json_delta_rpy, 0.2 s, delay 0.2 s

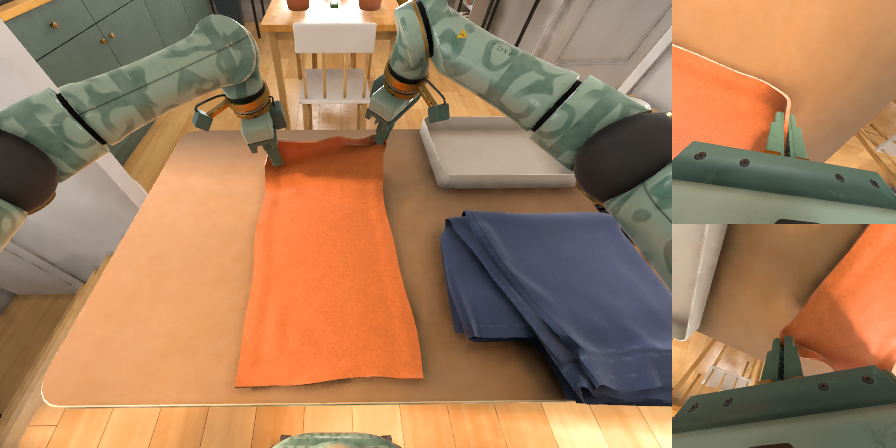R 695 -95 75, 23 11 -97, -76 64 -11, 4. L 657 124 50, 13 -13 -98, 98 19 10, 3. Base. Head 0 53. Camera 214 0 405, 61 0 -80, 0 -100 0

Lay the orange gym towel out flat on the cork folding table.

{"right": {"position": {"x": 5.0, "y": 3.3, "z": -13.7}, "rotation": {"roll": -0.7, "pitch": 1.2, "yaw": -1.4}, "grip": 0.05}, "left": {"position": {"x": 2.7, "y": 2.0, "z": -6.2}, "rotation": {"roll": 1.0, "pitch": 2.7, "yaw": 0.8}, "grip": 0.01}}
